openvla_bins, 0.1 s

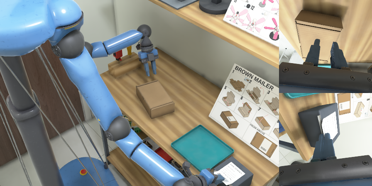R 319 342 1399, 74 2 68, 36 -86 -37, 1. L 62 -108 1875, 17 91 37, 93 -28 25, 28. Base. Camera 1282, -5 -75 -65

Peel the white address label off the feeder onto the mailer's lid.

128 128 128 128 128 128 0 128 128 128 128 128 128 76 128 128 128
